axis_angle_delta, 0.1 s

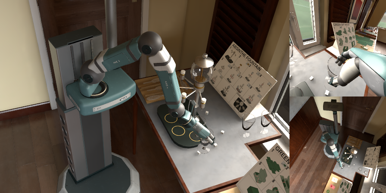R 483 382 166, -4 50 -87, 100 9 1, 52, tips 15 12 124, 23 79 125, 7 79 125. Base. Camera 1185 -515 1415, -60 43 -67, 56 83 4

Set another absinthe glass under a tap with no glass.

position: -6.5 -1.4 0.1; rotation: -0.01 0.23 0.97 3.1; gripper: 3.6; thumb: 0.1 1.2 -0.1; index: -0.1 -0.6 0.0; middle: 0.0 -0.6 -0.1
base: 0.0 0.0 0.0
